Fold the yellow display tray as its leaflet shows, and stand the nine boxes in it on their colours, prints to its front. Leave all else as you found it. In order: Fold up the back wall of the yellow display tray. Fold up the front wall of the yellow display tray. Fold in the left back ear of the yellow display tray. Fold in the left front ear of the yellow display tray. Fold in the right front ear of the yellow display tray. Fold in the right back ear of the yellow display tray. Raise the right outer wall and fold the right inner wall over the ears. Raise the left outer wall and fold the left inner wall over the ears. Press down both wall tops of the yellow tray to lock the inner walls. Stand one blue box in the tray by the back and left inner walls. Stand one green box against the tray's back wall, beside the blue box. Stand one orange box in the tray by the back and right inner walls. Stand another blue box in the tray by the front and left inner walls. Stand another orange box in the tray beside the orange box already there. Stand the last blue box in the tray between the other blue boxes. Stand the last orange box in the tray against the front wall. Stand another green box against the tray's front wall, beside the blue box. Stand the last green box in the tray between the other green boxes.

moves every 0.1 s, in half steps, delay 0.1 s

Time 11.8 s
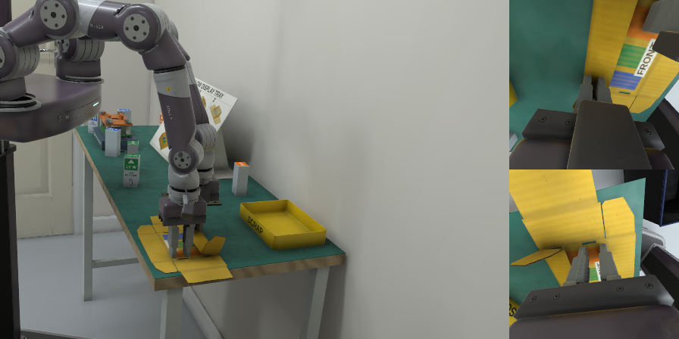C517 R470632515501600500408500462021e445511519 L475631546501600500408501462011e442519574

hold
hold
L499500503
L507480506
L523464512
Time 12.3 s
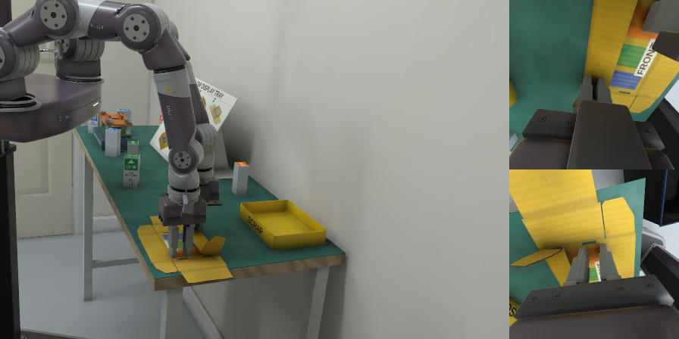C517 R470632515500600500408500462021e444510519 L475631546500600500408500462012e442519574

L538456516
L532456514
R498508501 L513460505500500500509
R498494501 L470476487
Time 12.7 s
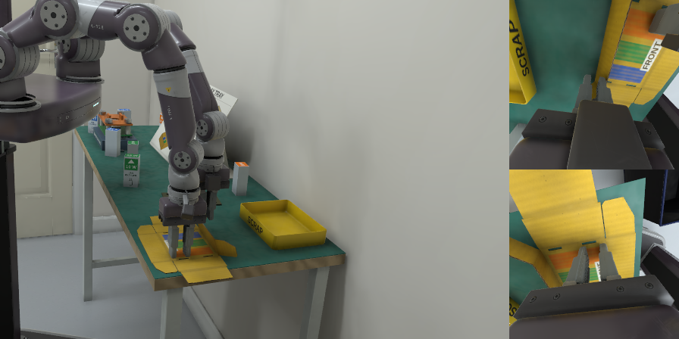C517 R470632515500600500408500462021e444510519 L480624548500600500408500462012e443514577

R492480497500500500496 L437498471
R458478483 L446538476
R421488469500502500495 L472570490
R407496462 L491566500
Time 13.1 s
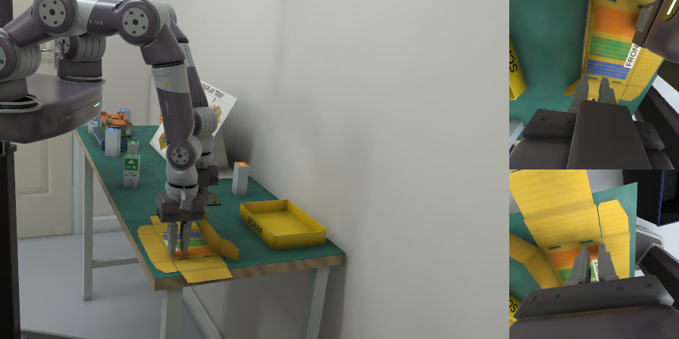C517 R467629514500600500408500462017e443507518 L473623544500600500407500462021e439511574

R412500464 L499540503
R445508478 L501524502
R480514494 L499518503
R496518502 L499512503
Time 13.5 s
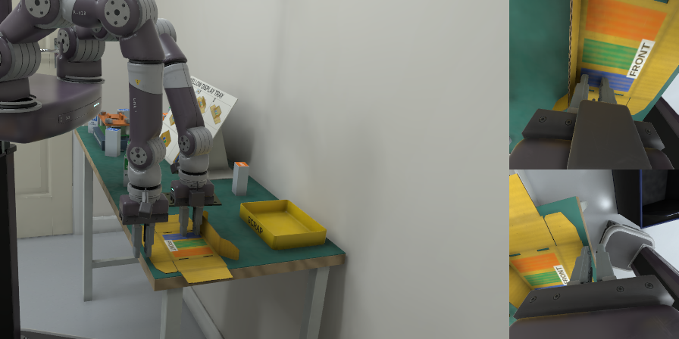C517 R450630506501600500407501463013e438504510 L471633544500600501407500462021e440520572

R501518502
hold
hold
R504502500500498500500
